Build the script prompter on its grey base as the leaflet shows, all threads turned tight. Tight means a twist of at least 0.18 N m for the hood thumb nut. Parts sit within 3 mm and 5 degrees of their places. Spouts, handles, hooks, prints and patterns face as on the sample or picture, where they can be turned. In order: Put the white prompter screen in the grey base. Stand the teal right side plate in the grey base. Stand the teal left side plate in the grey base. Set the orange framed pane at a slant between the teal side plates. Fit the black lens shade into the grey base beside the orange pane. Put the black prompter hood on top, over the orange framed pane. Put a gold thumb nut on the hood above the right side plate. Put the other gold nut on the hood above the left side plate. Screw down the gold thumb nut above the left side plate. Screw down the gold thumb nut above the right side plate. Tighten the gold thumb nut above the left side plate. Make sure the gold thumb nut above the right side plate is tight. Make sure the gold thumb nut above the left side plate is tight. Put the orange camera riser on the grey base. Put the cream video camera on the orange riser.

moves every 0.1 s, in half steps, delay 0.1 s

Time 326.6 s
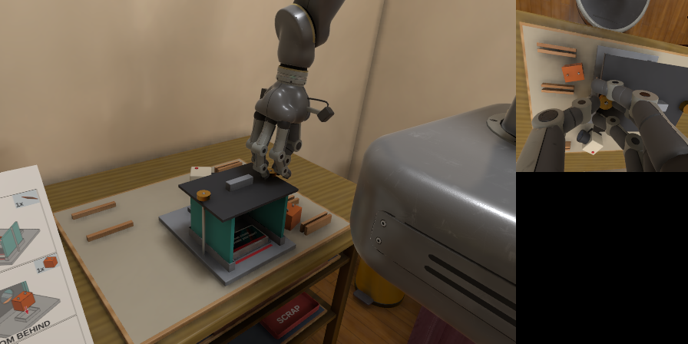C527 R513583421489599489432485428017t500485673i530492672m500526679r470495672e562434389

hold
hold
hold
R498502499500508500500
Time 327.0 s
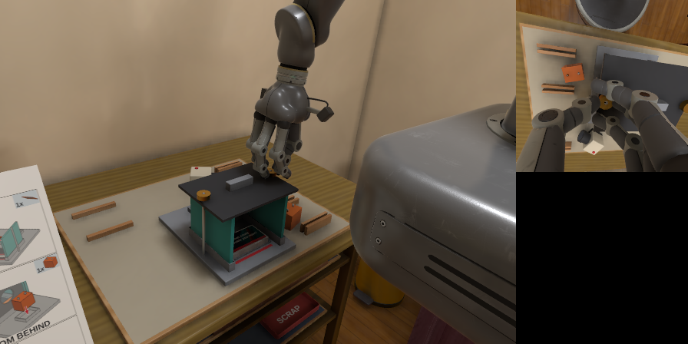C527 R513583421490599489431485429017t500485673i530492672m500526679r470495672e562434389

R500502497500518500500
R501502498501524498500i500499500m500473491r500499500
R500502497501528498500
R500502497501530498500
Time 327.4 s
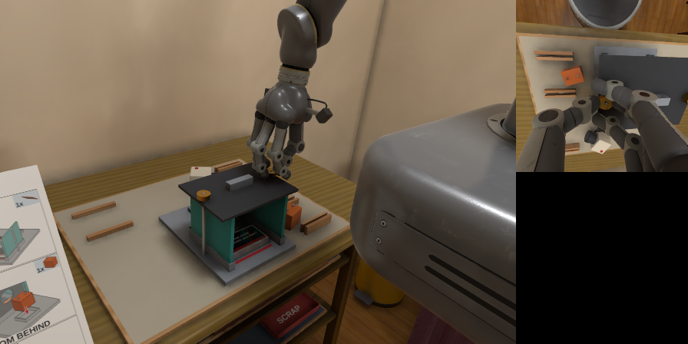C527 R513583421488599491421485441017t500486673i530492672m500526679r470494672e561433388

R500502497501530498500
R500502497500526500500
R498502499500520500500
R498502499501514498500
